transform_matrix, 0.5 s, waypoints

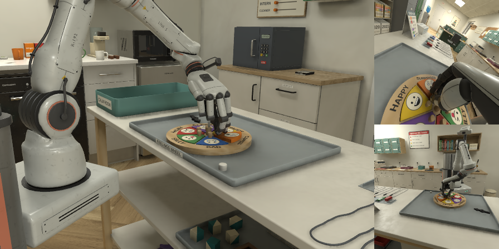R 472 -289 56, 1 -15 -99, -61 -78 11, 2, tips 21 54 176, 34 76 178, 8 80 177, -14 60 82, -31 58 74. Base. Camera -505 -677 366, 85 44 -28, 46 -89 1
matrix: 0.792 -0.610 0.013 0.472 -0.601 -0.784 -0.154 -0.289 0.104 0.114 -0.988 0.056; gripper: 0.002; thumb: 0.021 0.054 0.176; index: 0.034 0.076 0.178; middle: 0.008 0.080 0.177; ring: -0.014 0.060 0.082; little: -0.031 0.058 0.074
base: 0.000 0.000 0.000

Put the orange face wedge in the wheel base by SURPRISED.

matrix: 0.792 -0.610 0.013 0.472 -0.607 -0.791 -0.078 -0.286 0.058 0.054 -0.997 0.052; gripper: 0.000; thumb: 0.021 0.059 0.175; index: 0.033 0.074 0.177; middle: 0.009 0.076 0.176; ring: -0.014 0.059 0.082; little: -0.030 0.058 0.074
